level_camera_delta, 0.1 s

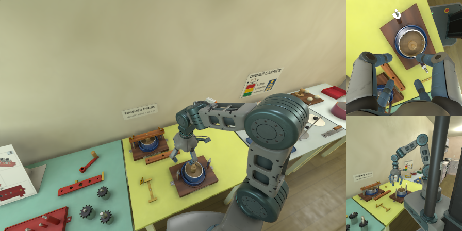R 56 631 395, 0 100 0, -81 0 -59, 86, tips 0 -53 157, 53 0 158, 0 53 157, -53 0 157. Base. Camera 1520, 0 68 74, 100 0 0

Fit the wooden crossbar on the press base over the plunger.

R459506527500480500501t500500500i501500500m500501500r500500500 B500500500
